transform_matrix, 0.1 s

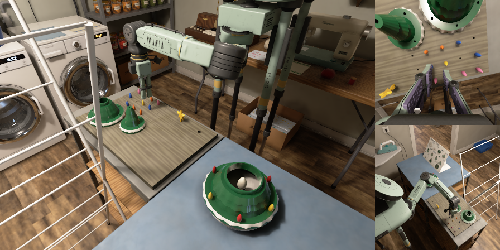R 567 -216 101, 0 1 -100, -33 -94 0, 24. Base. Camera 1077 446 591, -59 -49 -63, -64 77 1
matrix: 0.944 -0.329 -0.002 0.567 -0.329 -0.944 0.006 -0.216 -0.004 -0.005 -1.000 0.101; gripper: 0.024
base: 0.000 0.000 0.000

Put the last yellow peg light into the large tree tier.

matrix: 0.943 -0.333 0.004 0.560 -0.333 -0.943 0.000 -0.240 0.003 -0.002 -1.000 0.075
